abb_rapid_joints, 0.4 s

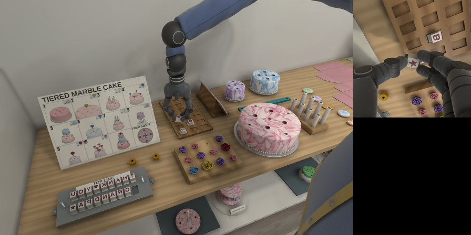R joints 96 51 -118 109 -67 -4 -66, 688 -351 947, 0 -1 -100, -85 -52 0, 15, tips 0 -19 176, 15 17 177, -15 19 178. Torso joints 854. Camera 244 271 1563, 46 -62 -64, -82 -57 -3
MoveAbsJ [95.9,51.4,-118.0,108.6,-67.0,-4.4,-65.8], vmax, fine, tool0;
g_MoveTo 15.1;
Set_thumb [0.0,-19.5,176.1];
Set_index [15.2,17.1,177.3];
Set_middle [-15.2,19.2,177.8];
Set_torso [853.6];

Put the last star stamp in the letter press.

MoveAbsJ [92.6,42.8,-113.9,111.7,-69.1,-5.7,-33.3], vmax, fine, tool0;
g_MoveTo 0.5;
Set_thumb [0.0,-14.8,174.4];
Set_index [15.2,14.8,176.7];
Set_middle [-15.2,15.0,176.6];
Set_torso [856.1];
